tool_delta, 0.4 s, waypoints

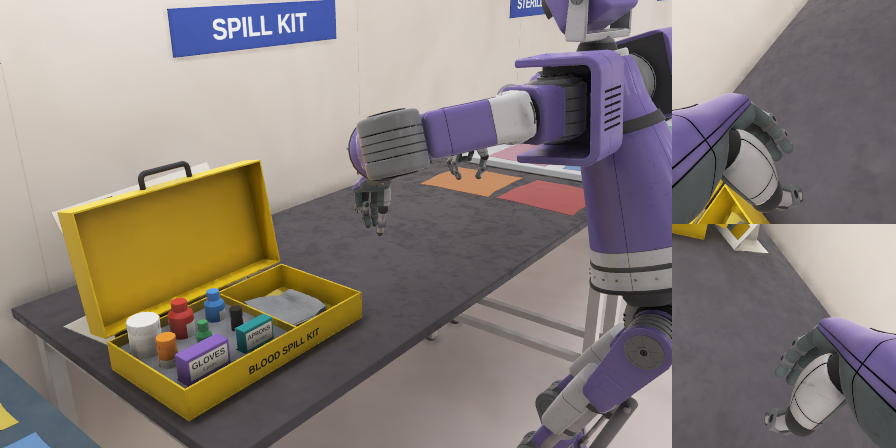R 338 476 1641, 0 100 0, -99 0 14, 36, tips 15 21 124, 24 72 125, 6 72 125, -10 40 66. L 69 482 1290, -1 100 0, 30 0 -95, 36, tips 14 -21 124, 24 -72 125, 6 -72 125, -10 -40 66. Base. Camera 649, -1 35 94, 100 4 0

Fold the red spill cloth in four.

R500500500500500500499t500500500r500500500 L500500500500500500499t500500500i500500500m500500500r500500500 B500472500
